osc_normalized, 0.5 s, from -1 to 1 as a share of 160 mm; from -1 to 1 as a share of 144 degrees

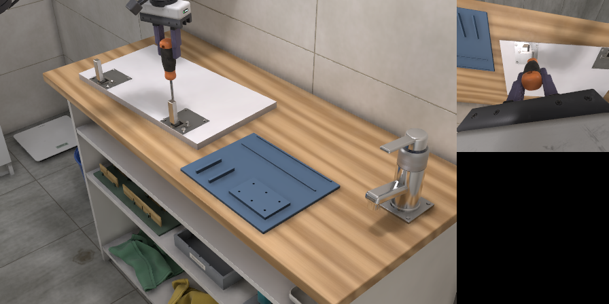R 768 282 203, 0 0 -100, -63 77 0, 31. Camera 481 -944 778, 27 78 -57, 94 -35 -4

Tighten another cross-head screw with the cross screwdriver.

[-0.024, 0.013, -0.007, -0.001, 0.001, 0.383, 0.61]
